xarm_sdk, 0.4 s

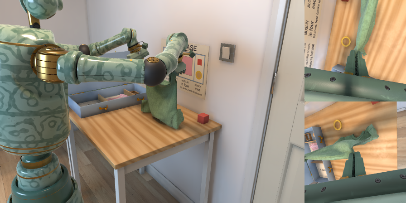R 612 -190 266, 21 37 -90, 4 -93 -37, 3. L 613 38 262, 33 -25 -91, -94 -2 -33, 3. Base. Camera -121 -1056 592, 54 76 -36, 81 -58 0
right.set_servo_cartesian([611.7, -189.6, 265.8, -157.6, -11.9, -2.3])
right.set_gripper_position(22)
left.set_servo_cartesian([612.5, 38.1, 262.2, -160.0, -14.2, -93.9])
left.set_gripper_position(26)
base.move(0.0, 0.0, 0.0)

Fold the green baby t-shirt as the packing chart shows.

right.set_servo_cartesian([575.9, -189.4, 224.7, -158.4, -11.6, -2.2])
right.set_gripper_position(4)
left.set_servo_cartesian([576.7, 38.9, 220.8, -161.0, -13.0, -93.6])
left.set_gripper_position(0)
base.move(-0.1, 0.0, 0.0)
